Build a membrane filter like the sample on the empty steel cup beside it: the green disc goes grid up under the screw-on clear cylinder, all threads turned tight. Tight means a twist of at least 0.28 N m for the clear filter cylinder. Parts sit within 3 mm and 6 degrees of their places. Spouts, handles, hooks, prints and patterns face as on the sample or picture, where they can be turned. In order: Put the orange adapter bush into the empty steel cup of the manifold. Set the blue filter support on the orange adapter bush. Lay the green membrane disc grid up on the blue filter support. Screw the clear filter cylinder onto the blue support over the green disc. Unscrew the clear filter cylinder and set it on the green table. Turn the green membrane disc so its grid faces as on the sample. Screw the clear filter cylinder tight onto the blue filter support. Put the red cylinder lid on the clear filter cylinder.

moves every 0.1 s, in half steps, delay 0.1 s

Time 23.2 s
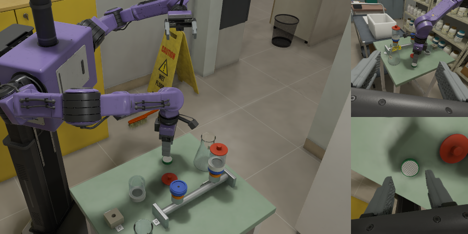C538 R503723489500600500486500401053e448637434 L513654573506524403400505495094e439673656

hold
R500518500
R500536500
R502556499
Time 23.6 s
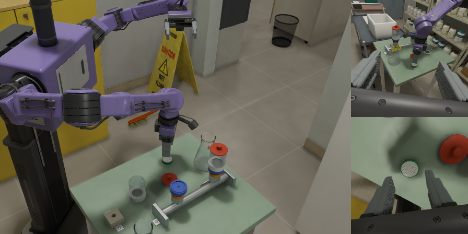C538 R503727489500600500486500401053e448638434 L513654573506524403400505495094e438673656

R502566499
R501560497499502498500
R499548498
R500526500
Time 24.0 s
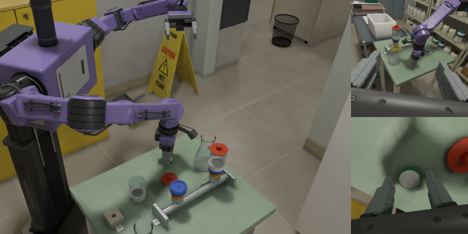C538 R503737489500600500485500401053e450644435 L514654573506524403400505495094e438673656

R500512500500500500500
hold
R500500500500500500484
hold
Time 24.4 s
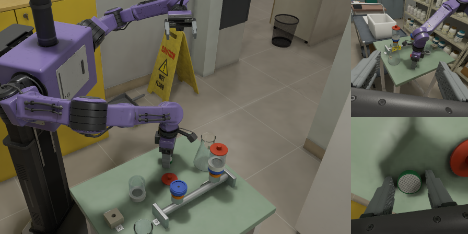C538 R503738489500600500485500401037e451644435 L513654573506524403400505495094e438673656

hold
hold
R497496499
R499480498
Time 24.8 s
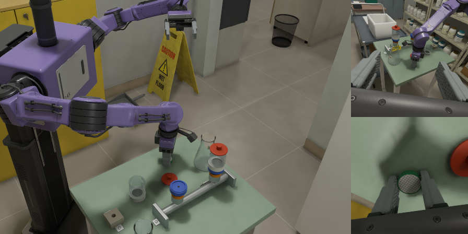C538 R503737489500600500485500401038e451644435 L513654573506524403400505495094e438673656

R499456498
R503426490
R503404478
R507396451
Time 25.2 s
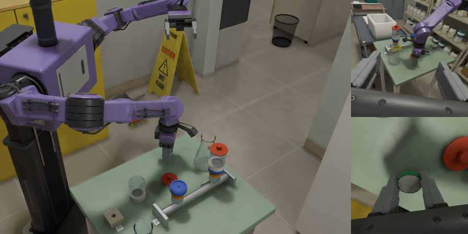C538 R503727487500600500485500401038e448639433 L513654573506524403400505495094e438673656

R511400427
R515418402
R516436387
R518450378
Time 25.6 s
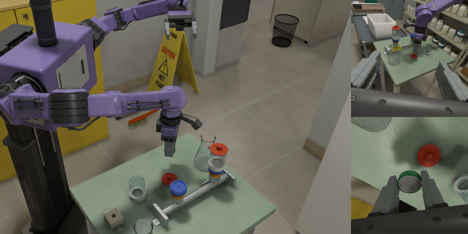C538 R506711470500600500485500401038e440632426 L513654573506524403400505495094e438673656

R519456375
R518458373
R518460373
R518470378
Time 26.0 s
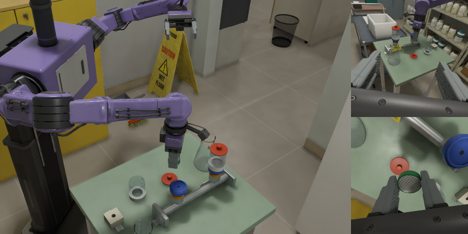C538 R509704451500600500485500401038e433631419 L513654573506524403400505495094e438673656

R516482387498500501500
R513502413
R509518444
R503520472
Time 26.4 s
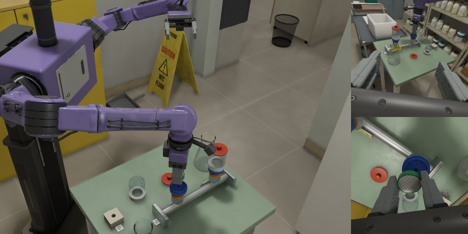C538 R511704434500600500485500401038e431633417 L513654573506524403400505495094e438673656

hold
hold
R500500500
hold
hold
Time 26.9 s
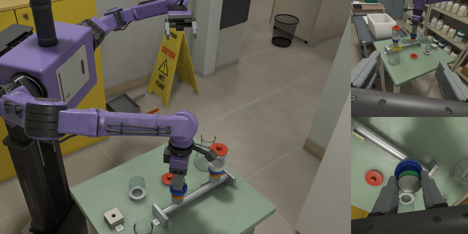C538 R511705434500600500485500401038e431633416 L513654573506524403400505495094e438673656

R503504501504500507500
R503508501508498516500
R501510502511498520500
R501512502510498518500
R498512501
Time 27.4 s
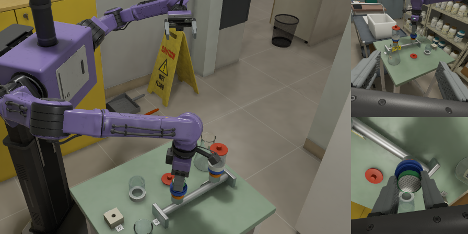C538 R511706434492600504486503401038e435635419 L513654573506524403400505495094e438673656

R498510501
R498506501501500502500
R500504500500500500513
hold
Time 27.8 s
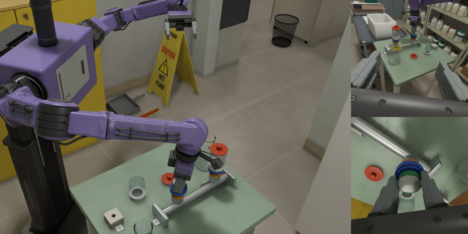C538 R511708434488599506486504401044e436636420 L513654573506524403400505495094e438673656

hold
hold
R500496500
R500480500
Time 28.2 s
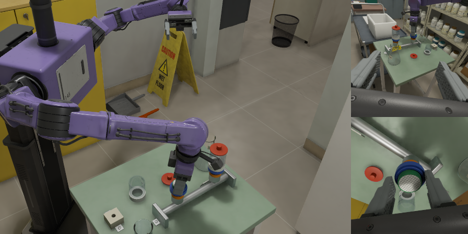C538 R511708434488599506486504401051e436636420 L513654573506524403400505495094e438673656

R500462500500496500521
R492456503500482500500
R479460507499466498500
R461474515499446496500
